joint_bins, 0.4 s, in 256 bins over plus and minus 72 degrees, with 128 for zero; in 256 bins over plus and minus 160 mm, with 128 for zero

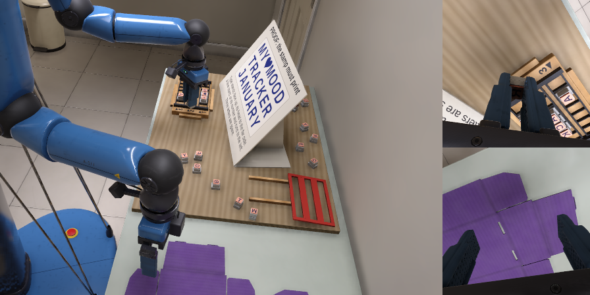R joints 43 -9 109 0 -100 -13, 300 -420 127, 0 0 -100, 50 87 0, 94. L joints -15 13 78 0 -91 36, 501 105 96, 0 0 -100, -36 93 0, 17. Torso joints 831. Base. Camera 198 -880 839, 30 68 -67, 95 -30 12

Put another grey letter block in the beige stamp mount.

128 128 128 128 128 128 255 139 131 123 128 130 177 0 128 128 128 128
